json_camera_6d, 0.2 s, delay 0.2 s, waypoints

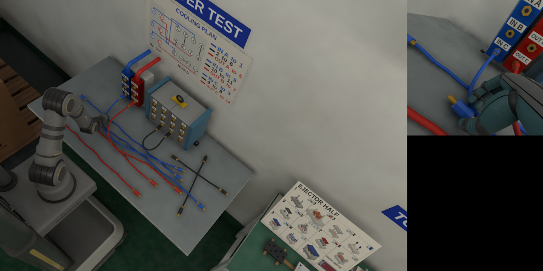R -539 -69 1553, -37 28 89, 57 -69 45, 26, tips 13 20 105, 18 59 106, 3 57 105. Base. Camera 1392, 19 -50 -84
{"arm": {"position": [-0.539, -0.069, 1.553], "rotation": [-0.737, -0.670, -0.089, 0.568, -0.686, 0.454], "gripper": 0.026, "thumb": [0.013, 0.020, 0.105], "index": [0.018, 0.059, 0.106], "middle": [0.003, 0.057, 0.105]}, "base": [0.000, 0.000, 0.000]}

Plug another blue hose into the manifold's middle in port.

{"arm": {"position": [-0.537, -0.061, 1.550], "rotation": [-0.732, -0.676, -0.085, 0.574, -0.680, 0.457], "gripper": 0.009, "thumb": [0.012, 0.024, 0.104], "index": [0.016, 0.062, 0.106], "middle": [0.003, 0.049, 0.102]}, "base": [0.000, 0.000, 0.000]}
